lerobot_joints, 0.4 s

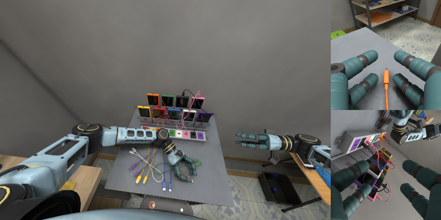R joints 22 76 -48 80 162 -80 -152, 411 -310 148, 9 97 -21, -58 22 78, 42, tips 19 -29 131, 19 29 132, -19 29 131, -19 -29 131. L joints 55 23 -99 84 139 -56 -16, 257 -89 40, -63 -70 -34, -74 67 0, 20, tips 19 18 131, 19 -18 131, -19 -18 131, -19 18 131. Torso joints 741. Base. Camera 131 8 619, 66 9 -75, 13 -99 0
{"right_j1.pos": 21.7, "right_j2.pos": 76.1, "right_j3.pos": -47.7, "right_j4.pos": 80.0, "right_j5.pos": 162.2, "right_j6.pos": -79.6, "right_j7.pos": -152.4, "right_grip.pos": 38, "right_thumb_x.pos": 18.6, "right_thumb_y.pos": -29.1, "right_thumb_z.pos": 131.2, "right_index_x.pos": 18.6, "right_index_y.pos": 29.4, "right_index_z.pos": 131.5, "right_middle_x.pos": -18.6, "right_middle_y.pos": 28.7, "right_middle_z.pos": 131.3, "right_ring_x.pos": -18.6, "right_ring_y.pos": -29.1, "right_ring_z.pos": 131.0, "left_j1.pos": 54.7, "left_j2.pos": 22.5, "left_j3.pos": -99.1, "left_j4.pos": 83.6, "left_j5.pos": 138.5, "left_j6.pos": -56.5, "left_j7.pos": -16.4, "left_grip.pos": 18, "left_thumb_x.pos": 18.5, "left_thumb_y.pos": 18.1, "left_thumb_z.pos": 130.9, "left_index_x.pos": 18.6, "left_index_y.pos": -18.1, "left_index_z.pos": 131.2, "left_middle_x.pos": -18.6, "left_middle_y.pos": -18.4, "left_middle_z.pos": 131.1, "left_ring_x.pos": -18.6, "left_ring_y.pos": 18.1, "left_ring_z.pos": 131.1, "t1.pos": 741.0, "forward.pos": 0.0, "left.pos": 0.0, "turn_left.pos": 0.0}

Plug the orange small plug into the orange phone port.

{"right_j1.pos": 21.7, "right_j2.pos": 76.0, "right_j3.pos": -47.7, "right_j4.pos": 79.9, "right_j5.pos": 162.2, "right_j6.pos": -79.6, "right_j7.pos": -152.4, "right_grip.pos": 38, "right_thumb_x.pos": 18.6, "right_thumb_y.pos": -29.5, "right_thumb_z.pos": 131.1, "right_index_x.pos": 18.6, "right_index_y.pos": 29.5, "right_index_z.pos": 131.5, "right_middle_x.pos": -18.6, "right_middle_y.pos": 29.5, "right_middle_z.pos": 131.2, "right_ring_x.pos": -18.6, "right_ring_y.pos": -29.2, "right_ring_z.pos": 130.9, "left_j1.pos": 54.5, "left_j2.pos": 22.4, "left_j3.pos": -99.2, "left_j4.pos": 83.7, "left_j5.pos": 138.3, "left_j6.pos": -56.1, "left_j7.pos": -16.3, "left_grip.pos": 4, "left_thumb_x.pos": 18.5, "left_thumb_y.pos": 7.6, "left_thumb_z.pos": 126.9, "left_index_x.pos": 18.6, "left_index_y.pos": -1.6, "left_index_z.pos": 124.2, "left_middle_x.pos": -18.6, "left_middle_y.pos": -1.9, "left_middle_z.pos": 124.1, "left_ring_x.pos": -18.6, "left_ring_y.pos": 2.1, "left_ring_z.pos": 124.1, "t1.pos": 740.9, "forward.pos": 0.0, "left.pos": 0.0, "turn_left.pos": 0.0}
